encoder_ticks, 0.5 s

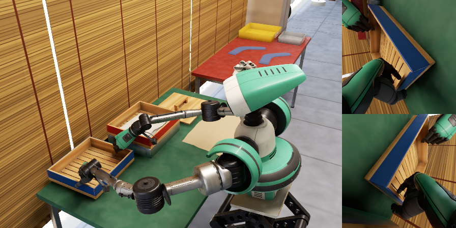R joints 83 9 -78 59 52 -46 -42, 712 35 64, 65 -28 -71, 18 96 -21, 16, tips 15 25 124, 15 69 125, 7 44 74, -10 40 66, -21 39 59. L joints 90 53 -93 69 104 -35 -90, 705 332 59, 64 29 -71, -20 96 22, 16, tips 15 -25 125, 15 -68 126, 7 -43 74, -10 -40 66, -22 -39 60. Torso joints 213. Base. Camera -234 1104 1095, 44 -74 -51, -86 -51 -1
2989,2148,1158,2717,2644,1522,1566,16,15,25,124,15,69,125,7,44,74,-10,40,66,-21,39,59,3075,2650,994,2833,3226,1652,1024,16,15,-25,125,15,-68,126,7,-43,74,-10,-40,66,-22,-39,60,213,0,0,2048

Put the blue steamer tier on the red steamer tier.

3045,2074,1190,2550,2768,1530,1407,20,15,23,124,15,71,125,6,44,75,-10,41,65,-21,40,59,3110,2594,1026,2739,3241,1583,1007,20,15,-23,125,15,-71,126,6,-43,74,-10,-40,66,-21,-39,60,212,0,0,2048
